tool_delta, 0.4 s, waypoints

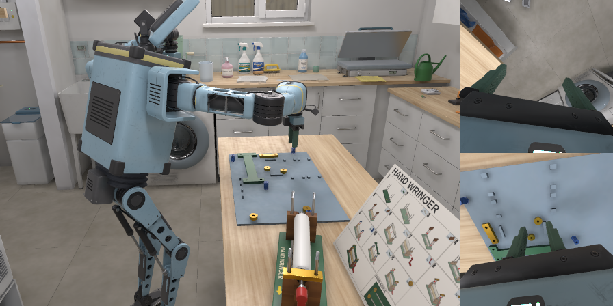R 253 542 1415, 0 100 -1, 17 -1 -99, 36. L -303 354 1922, -1 100 0, -67 -1 74, 110. Base. Camera 689, -1 38 92, 100 1 0

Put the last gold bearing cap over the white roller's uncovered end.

R485347540501500503500 L500500500500500500500 B500500500
